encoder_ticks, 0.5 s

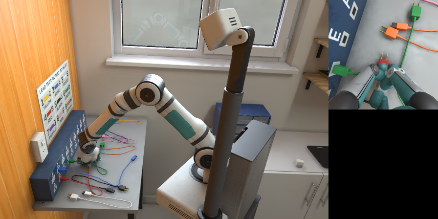R joints -25 40 101 130 -34 66, 654 164 21, 41 -28 -87, -91 -7 -41, 22, tips 0 24 110, -23 9 81, 14 20 147, 4 -8 128, -23 -9 146. Torso joints 672. Base. Camera -285 824 944, 51 -71 -48, -80 -60 5
1759,2498,3195,3526,1662,2799,22,0,24,110,-23,9,81,14,20,147,4,-8,128,-23,-9,146,672,0,0,2048

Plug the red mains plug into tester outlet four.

1759,2501,3194,3526,1657,2799,13,0,28,100,-20,7,94,-1,-1,134,9,-11,122,0,1,134,672,0,0,2048
